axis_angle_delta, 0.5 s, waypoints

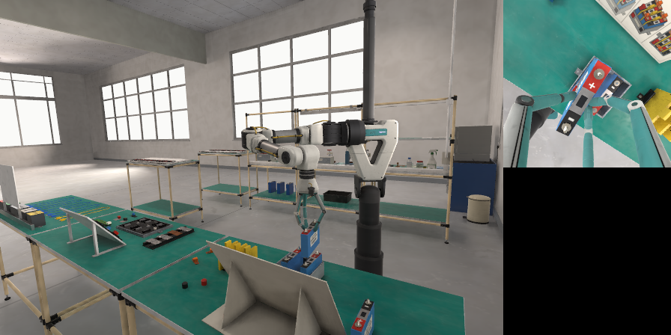R 364 -357 224, 0 0 -100, -41 -91 0, 17, tips 0 -27 199, 6 6 196, -6 6 196. Base. Camera 1419 -467 622, -99 -10 -14, -9 99 -4

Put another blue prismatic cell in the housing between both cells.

position: -1.0 -3.2 -5.7; rotation: -0.06 0.01 -1.00 6.3; gripper: 1.8; thumb: 0.0 3.7 -1.4; index: -0.4 -2.4 -0.8; middle: 0.4 -2.4 -0.8
base: 0.0 0.0 0.0
